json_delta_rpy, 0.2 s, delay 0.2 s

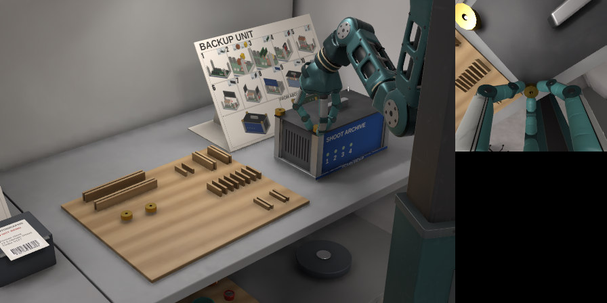R 423 81 143, 0 -1 -100, -62 -78 1, 25, tips 0 -21 150, 18 10 151, -18 10 151. Base. Camera -926 557 816, 87 -17 -46, -19 -98 -1

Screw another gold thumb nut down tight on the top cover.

{"arm": {"position": {"x": -0.3, "y": -0.2, "z": -0.1}, "rotation": {"roll": -0.1, "pitch": -0.2, "yaw": 0.8}, "grip": 0.04, "thumb": {"thumb_x": 0.0, "thumb_y": 13.2, "thumb_z": -6.7}, "index": {"index_x": -16.8, "index_y": -9.9, "index_z": -10.3}, "middle": {"middle_x": 17.0, "middle_y": -10.0, "middle_z": -10.4}}}
